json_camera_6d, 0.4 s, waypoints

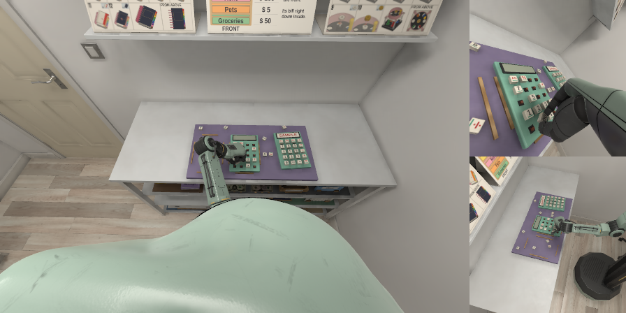R 11 22 953, 14 58 80, 86 -47 19, 6, tips 20 39 148, 21 74 150, 8 54 76, -13 52 68. Base. Camera 1754, 0 -53 -85
{"arm": {"position": [0.011, 0.022, 0.953], "rotation": [-0.491, -0.663, 0.566, 0.860, -0.474, 0.190], "gripper": 0.006, "thumb": [0.020, 0.039, 0.148], "index": [0.021, 0.074, 0.150], "middle": [0.008, 0.054, 0.076], "ring": [-0.013, 0.052, 0.068]}, "base": [0.000, 0.000, 0.000]}

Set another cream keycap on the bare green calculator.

{"arm": {"position": [0.030, 0.026, 0.953], "rotation": [-0.217, -0.752, 0.623, 0.970, -0.240, 0.047], "gripper": 0.000, "thumb": [0.022, 0.049, 0.145], "index": [0.022, 0.064, 0.147], "middle": [0.008, 0.054, 0.076], "ring": [-0.013, 0.052, 0.068]}, "base": [0.000, 0.000, 0.000]}
